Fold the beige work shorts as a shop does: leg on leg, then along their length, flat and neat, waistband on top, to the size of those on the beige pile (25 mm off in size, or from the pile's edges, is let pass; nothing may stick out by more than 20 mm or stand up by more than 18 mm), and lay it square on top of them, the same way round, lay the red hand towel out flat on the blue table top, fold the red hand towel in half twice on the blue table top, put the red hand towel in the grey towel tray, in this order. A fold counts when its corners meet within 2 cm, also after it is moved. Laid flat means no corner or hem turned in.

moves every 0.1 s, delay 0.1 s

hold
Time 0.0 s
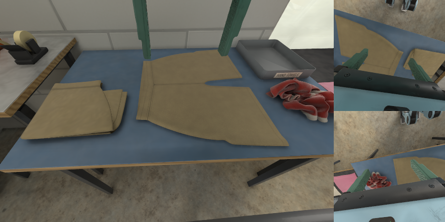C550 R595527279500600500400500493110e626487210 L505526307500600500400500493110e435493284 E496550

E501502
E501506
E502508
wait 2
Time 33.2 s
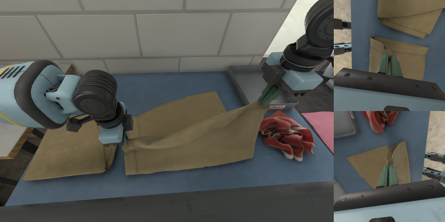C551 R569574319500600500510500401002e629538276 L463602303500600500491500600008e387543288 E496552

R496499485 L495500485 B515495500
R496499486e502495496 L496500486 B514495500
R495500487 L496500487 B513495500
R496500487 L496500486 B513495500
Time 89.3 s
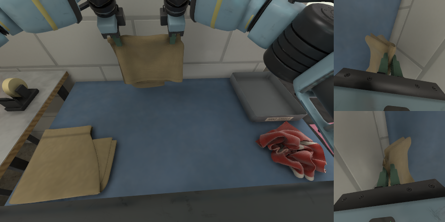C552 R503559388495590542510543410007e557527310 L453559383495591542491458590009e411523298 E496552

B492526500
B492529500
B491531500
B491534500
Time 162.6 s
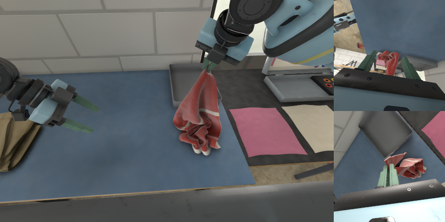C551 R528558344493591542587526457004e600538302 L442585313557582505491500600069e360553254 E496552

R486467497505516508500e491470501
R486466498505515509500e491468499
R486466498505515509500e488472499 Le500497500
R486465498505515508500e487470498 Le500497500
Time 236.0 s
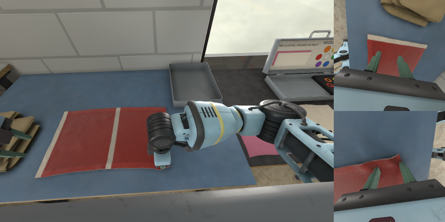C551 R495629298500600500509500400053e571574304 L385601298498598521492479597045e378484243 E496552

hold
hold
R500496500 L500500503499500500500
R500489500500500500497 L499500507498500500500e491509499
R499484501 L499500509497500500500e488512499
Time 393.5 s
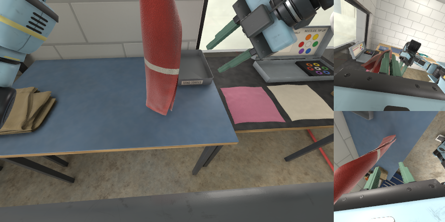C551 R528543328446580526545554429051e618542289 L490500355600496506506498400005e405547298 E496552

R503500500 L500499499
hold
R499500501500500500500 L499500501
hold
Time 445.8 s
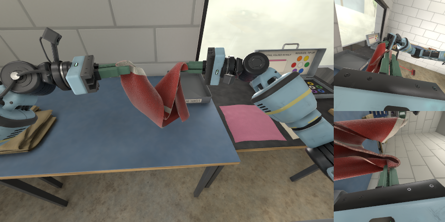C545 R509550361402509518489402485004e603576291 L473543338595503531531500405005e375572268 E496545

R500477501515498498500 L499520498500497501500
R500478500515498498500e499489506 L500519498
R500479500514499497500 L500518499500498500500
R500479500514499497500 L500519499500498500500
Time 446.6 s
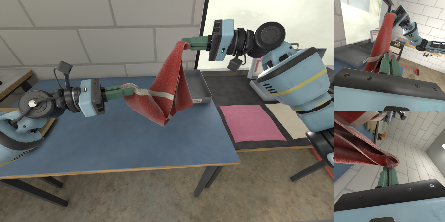C545 R509530360402508518483419443004e600567297 L472560337593504537537500407005e374580260 E496545

R499479499512499498500 L500517499500498501500
R498479498512499498500 L500516499500498501500
R499479498512499498500 L500516500500498500500
R499479498511499498500 L501515500500498500500
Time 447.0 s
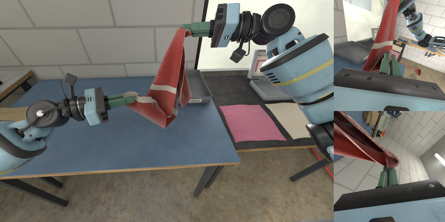C545 R509523360402508517482430431004e599564298 L472566336592505539539500408005e374582258 E496545

R499479498511499499500 L501515499500498500500
R498479497511499499500 L501515499e499502496
R498480497510499498500 L501515499500498501500e500503497
R498480497510499498500 L501513500e501504497
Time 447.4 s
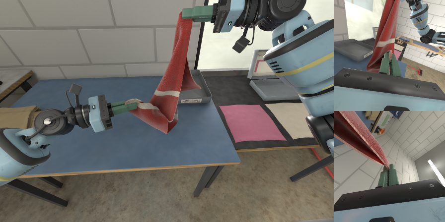C545 R508512358402508517481444419004e596558301 L473574336591506541541500409005e374585256 E496545

R498480497510499499500 L502513500e502505497
R498480497510499499500 L502513500499499500500
R498481497509499499500 L501514500499498500500
R498481497509500499500 L501513500
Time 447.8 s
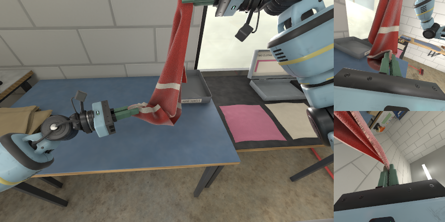C545 R507504357402507517482457412004e594554303 L473579336590506543543499410005e375587254 E496545

R498482497509500499500 L502512500
R498482497508499498500 L502511501500498501500
R497482497508499498500e496486503 L502511501500499501510
R497483497508500499500e498487502 L502511500500499500500
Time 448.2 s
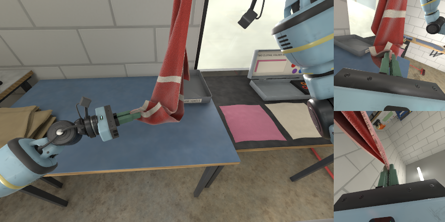C545 R506497356402508517481467407004e593550304 L474584336590507544544500410005e376589254 E496545

R497483497507500499500 L503511499500499500524
R498483496507499499500 L503510500
R498485497506499500500 L503509501500499500521
R499491499504500500500 L501506500
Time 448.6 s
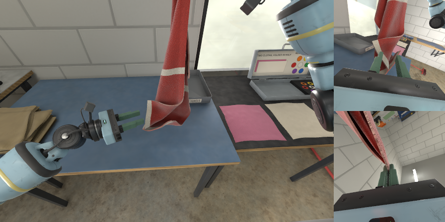C545 R505490354402507517482478404004e591545305 L475588336589507545545500411041e377591253 E496545

hold
L500500500
L500500500
L496499499
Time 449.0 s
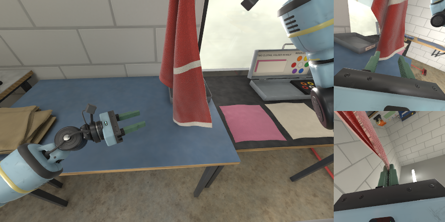C545 R505489354402507517482480404004e590544305 L476589336589507545545500411050e377592252 E496545

L491498497
L485497494
L480496491
L475493489
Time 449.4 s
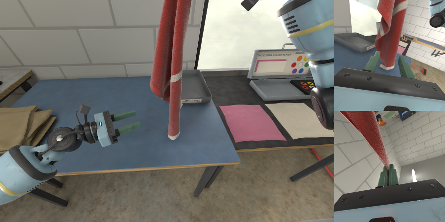C545 R505489354402507517482480404004e590544305 L470588334589507545545500411050e374591248 E496545

L471489488
L469486487
L470484487
L473483488
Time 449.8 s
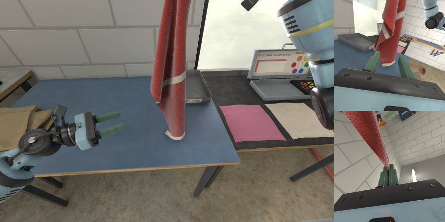C545 R505489354402507517482480404004e591544305 L458583329589507545545500411050e369588241 E496545

L478484490
L484487493
L489491496
hold
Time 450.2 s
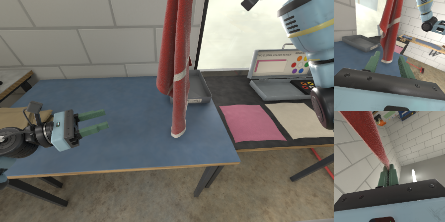C545 R505489354402507517482480404004e590544305 L449577325589507545545500411050e363581233 E496545

L499499500
L500500500
hold
hold
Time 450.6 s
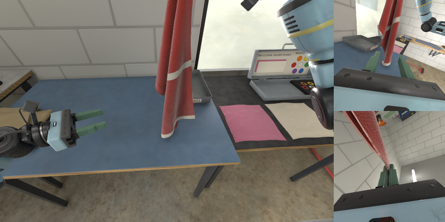C545 R505489354402507517482480404004e590544305 L449577325589507545545500411050e363581233 E496545

hold
hold
hold
hold
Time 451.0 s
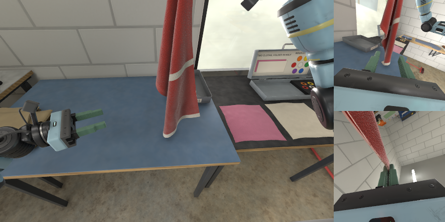C545 R505489354402507517482480404004e590544305 L449577325589507545545500411050e363581233 E496545

hold
hold
hold
hold
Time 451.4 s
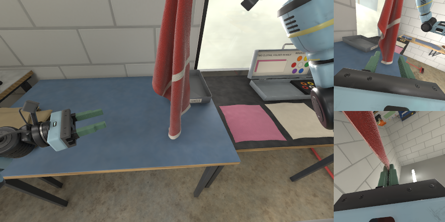C545 R505489354402507517482480404004e590544305 L449577325589507545545500411050e363581233 E496545

hold
hold
hold
hold
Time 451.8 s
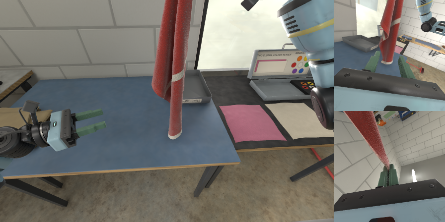C545 R505489354402507517482480404004e590544305 L449577325589507545545500411050e363581233 E496545

hold
hold
hold
hold
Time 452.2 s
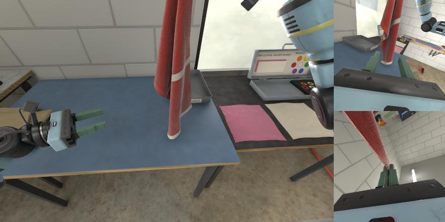C545 R505489354402507517482480404004e590544305 L449577325589507545545500411050e363581233 E496545

hold
hold
hold
hold
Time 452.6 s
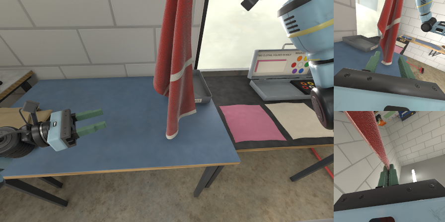C545 R505489354402507517482480404004e590544305 L449577325589507545545500411050e363581233 E496545

hold
hold
hold
hold
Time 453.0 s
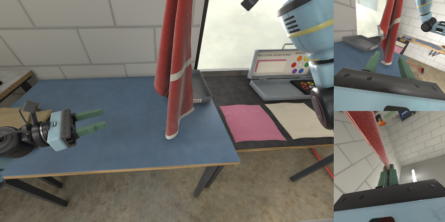C545 R505489354402507517482480404004e590544305 L449577325589507545545500411050e363581233 E496545

hold
hold
hold
hold
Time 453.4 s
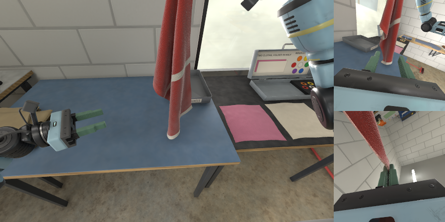C545 R505489354402507517482480404004e590544305 L449577325589507545545500411050e363581233 E496545

hold
hold
hold
hold
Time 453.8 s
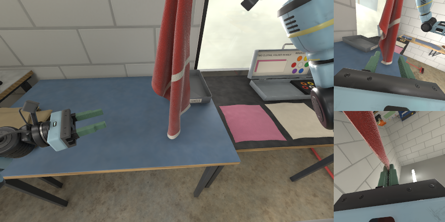C545 R505489354402507517482480404004e590544305 L449577325589507545545500411050e363581233 E496545

hold
hold
hold
hold
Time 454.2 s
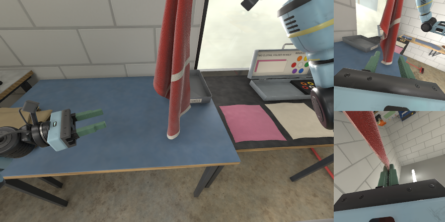C545 R505489354402507517482480404004e590544305 L449577325589507545545500411050e363581233 E496545

hold
hold
hold
hold
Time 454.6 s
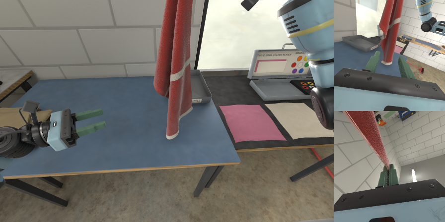C545 R505489354402507517482480404004e590544305 L449577325589507545545500411050e363581233 E496545

hold
hold
hold
hold
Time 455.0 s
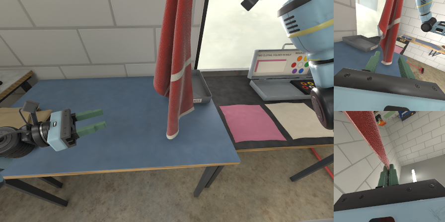C545 R505489354402507517482480404004e590544305 L449577325589507545545500411050e363581233 E496545

R500499499503500499500 L500499500
R500499499507499499500 L500497500
R500498499509499498500 L500496500
R500499500509499498500 L500496500
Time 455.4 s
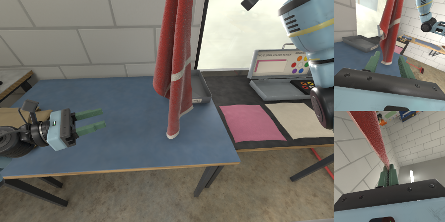C545 R505489354402507517482488402004e590544305 L449576325589507545545500411050e363581233 E496545

R500498499510498498500 L500496500500501499500
R500499499511498498500 L501496500
R500499499512498499500 L501496501
R500498499512499499500 L500496501
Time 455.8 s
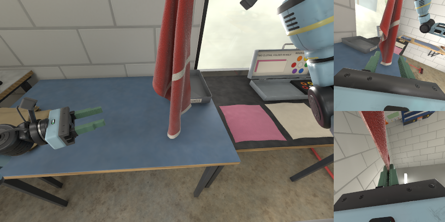C545 R505488354402507516484502401004e589543305 L449574325589506544544500410050e363581234 E496545

R500498499512499498500 L500496500
R500498499513498498500 L500495500
R500499500513498498500 L500495500501500499500
R500498500514498498500 L501495500
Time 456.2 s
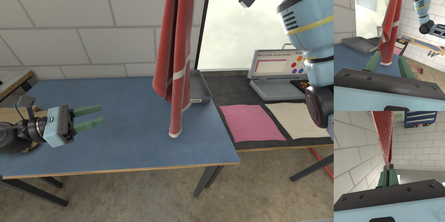C545 R505487353401507514487523403004e588544306 L449572326589505544545500410050e363580235 E496545

R500498499514498498500 L501495500
R500498498514498498500 L500494500500501500500
R500498499514498498500 L500494500
R500498499515498498500 L500494501500500499500
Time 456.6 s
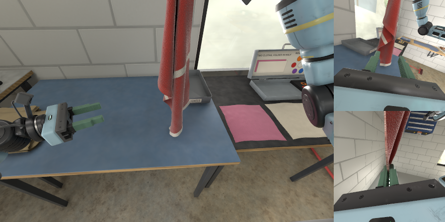C545 R505487353401507513491540409004e587544306 L449570325590505544544500410050e363580235 E496545

R500498499515498498500e500497500 L501494501501500499500
R499498499515498498500 L501495500
R500497499515498498500 L500494500
R500498499515498498500 L500494500
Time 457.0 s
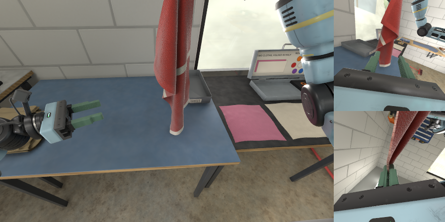C545 R505486353401507511495562422004e585543307 L450567326590504544544500410050e363579236 E496545

R500498499515498498500 L500494501500501499500
R500498499515498498500 L500495501
R500498499515498499500 L500495500
R500497499515498499500 L501494500
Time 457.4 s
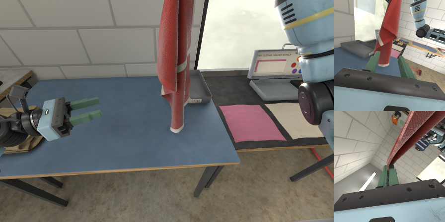C545 R505485352401507510499576435004e584543307 L450565326590503543543500410050e363579237 E496545

R500498499515498499500 L501494500501500499500
R500498499515498499500 L500495500
R500499499514498498500 L500495500
R500498499514498498500 L500494501
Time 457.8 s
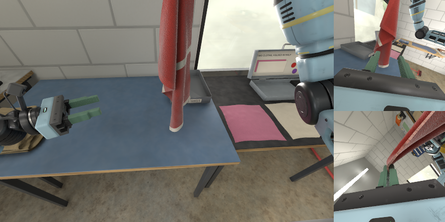C545 R505484352401507509502589454004e583543307 L450563326590502543543500410050e363579237 E496545

R500497498514498499500 L501495501
R500498499513498499500 L500495500500501499500
R500498500512499499500 L500495500
R500498499512499499500 L500496500
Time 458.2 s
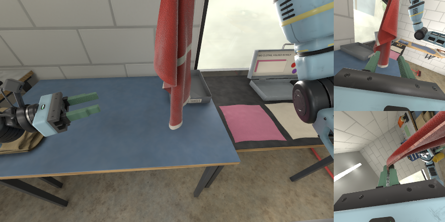C545 R505483351401507507505596473004e581543308 L450561326591501542542500409050e363578238 E496545

R499499499512498499500 L501496500
R500499499512498500500 L501496500
R500498499511498500500 L500496500
R500498499510499499500 L500496500501500499500
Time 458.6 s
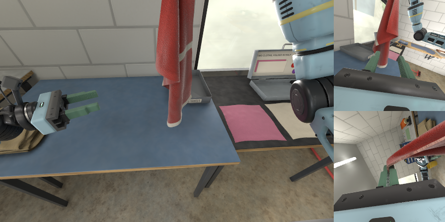C545 R505483351400507506506599490004e580543308 L450559326591501542542500409050e362577239 E496545

R500498499509499499500 L500496500
R500499499508499500500 L500497501
R500500500505499500500
hold
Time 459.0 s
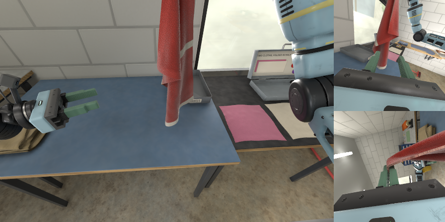C545 R505482351400507505507600503004e580542308 L450557327591500542542500409050e363577239 E496545

hold
hold
hold
hold
